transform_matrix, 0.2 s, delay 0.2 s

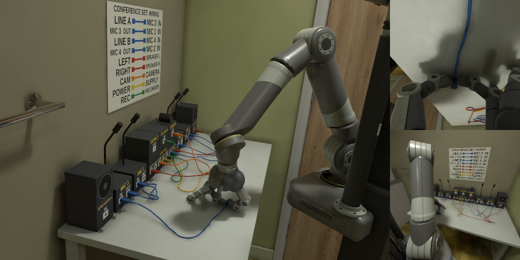R 251 351 6, 18 -28 -94, 89 46 3, 8, tips 0 -18 158, 30 123 158, 0 14 160, -30 99 174. Camera -430 1059 574, 74 -60 -30, -61 -79 7
matrix: -0.422 0.888 0.183 0.251 0.842 0.459 -0.283 0.351 -0.335 0.034 -0.941 0.006; gripper: 0.008; thumb: 0.000 -0.018 0.158; index: 0.030 0.123 0.158; middle: 0.000 0.014 0.160; ring: -0.030 0.099 0.174

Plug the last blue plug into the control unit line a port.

matrix: -0.450 0.871 0.198 0.251 0.825 0.490 -0.282 0.349 -0.343 0.037 -0.939 0.019; gripper: 0.000; thumb: 0.000 -0.011 0.155; index: 0.030 0.109 0.170; middle: 0.000 0.004 0.154; ring: -0.030 0.095 0.176
